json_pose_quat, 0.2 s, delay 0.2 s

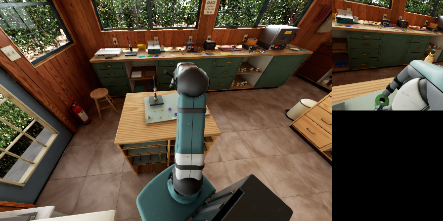R 629 -351 227, 46 19 -87, 37 -93 0, 11, tips 15 29 124, 15 63 126, 7 45 63. Base. Camera 7 127 723, 58 -39 -71, -56 -83 0
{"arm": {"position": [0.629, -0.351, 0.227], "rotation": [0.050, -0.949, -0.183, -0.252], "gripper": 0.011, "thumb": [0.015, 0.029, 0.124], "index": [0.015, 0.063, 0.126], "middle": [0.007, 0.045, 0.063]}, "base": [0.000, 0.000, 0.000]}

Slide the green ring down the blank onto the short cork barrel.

{"arm": {"position": [0.699, -0.300, 0.278], "rotation": [0.064, -0.936, -0.238, -0.250], "gripper": 0.000, "thumb": [0.017, 0.042, 0.120], "index": [0.018, 0.049, 0.122]}}
